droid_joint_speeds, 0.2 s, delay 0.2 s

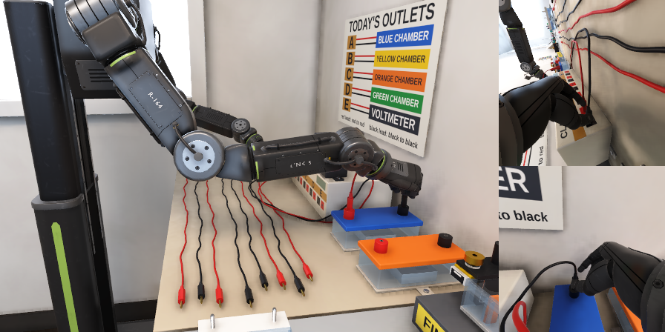R joints 29 14 -1 68 28 -40 27, 692 -262 127, 40 48 -78, 87 -46 17, 9, tips 13 25 104, 13 55 105, 5 37 59, -9 34 53, -18 33 48. L joints 13 43 -41 92 92 -24 -124, 512 162 47, 80 -12 -59, 16 99 1, 9, tips 13 -24 104, 13 -55 105, 6 -36 60, -8 -34 52, -18 -34 47. Torso joints 820. Base. Camera 234 -935 410, 15 94 -30, 99 -15 0

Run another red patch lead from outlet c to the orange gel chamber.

[-0.39, 0.26, -0.03, 0.65, -0.15, -0.05, -0.18, 0.89, 0.000, 0.000, 0.000, 0.000, 0.000, 0.000, 0.000, -0.001, 0.007, 0.000, 0.000, 0.000, 0.000, 0.000, 0.000, 0.11, 0.03, -0.13, -0.10, 0.24, 0.02, -0.25, 0.89, 0.000, 0.000, 0.000, 0.000, 0.000, 0.000, 0.000, 0.000, 0.000, 0.000, 0.000, 0.006, -0.002, 0.001, 0.006, 0.000, 0.000, 0.000, 0.00]
